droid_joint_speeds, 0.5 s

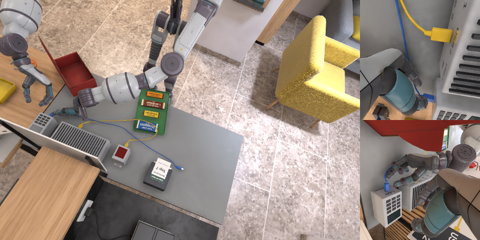R joints 82 56 -78 77 112 -46 -132, 851 -361 1006, 80 7 -60, -35 86 -36, 31, tips 21 32 153, 30 84 154, 6 83 154. L joints 74 -2 -84 48 88 -40 171, 822 -318 849, 52 -82 -26, 40 -3 92, 13, tips 21 -36 153, 22 -86 156, 9 -54 93. Torso joints 546. Base. Camera 1127 294 1992, -44 1 -90, -35 92 18

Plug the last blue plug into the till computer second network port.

[0.00, 0.00, 0.00, 0.00, 0.00, 0.00, 0.00, 0.74, 0.000, 0.000, 0.000, 0.000, 0.000, 0.000, 0.000, 0.000, 0.000, -0.42, 0.05, 0.93, 0.38, -0.93, -0.58, 0.02, 0.91, 0.000, 0.000, 0.000, 0.003, 0.011, -0.002, 0.000, 0.000, 0.000, 0.001, 0.000, 0.000, 0.000]
